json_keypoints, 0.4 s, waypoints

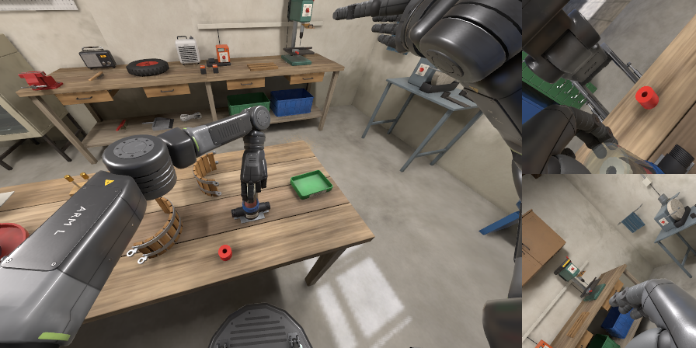R 512 -222 566, 87 49 -10, 49 -87 3, 96, tips 15 -12 123, 21 106 124, 4 106 125, -13 107 122, -28 104 102. L 464 0 141, 0 0 -100, 99 -11 0, 51, tips 15 -12 125, 24 -78 126, 6 -78 126, -10 -40 66, -21 -39 59. Base. Head -4 42. Camera 104 -9 585, 70 -6 -72, -8 -100 0
{"right": {"points": [407.6, -280.0, 577.9, 483.4, -171.2, 564.2, 540.2, -272.3, 567.5], "thumb": [14.9, -12.0, 123.1], "index": [21.1, 105.6, 124.2], "middle": [3.9, 106.3, 125.3], "ring": [-12.5, 106.7, 121.6], "little": [-28.2, 104.3, 102.2]}, "left": {"points": [464.3, 0.3, 261.1, 499.4, -4.2, 141.0, 428.6, 3.8, 141.1], "thumb": [15.3, -12.1, 124.5], "index": [24.1, -78.4, 125.8], "middle": [6.0, -78.3, 126.2], "ring": [-9.9, -39.9, 65.8], "little": [-21.5, -39.0, 59.4]}, "base": [0.0, 0.0, 0.000], "head": [-0.077, 0.739]}

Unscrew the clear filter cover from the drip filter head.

{"right": {"points": [407.8, -279.6, 577.9, 483.7, -170.9, 564.2, 540.5, -271.9, 567.6]}, "left": {"points": [464.1, -0.4, 260.8, 485.4, 15.8, 140.8, 443.1, -16.3, 140.7], "thumb": [17.7, -42.8, 117.5], "index": [22.0, -64.0, 122.6], "middle": [6.1, -64.1, 121.5], "ring": [-9.9, -39.9, 62.8], "little": [-20.5, -39.0, 56.4]}, "base": [-0.1, 0.0, 0.000]}
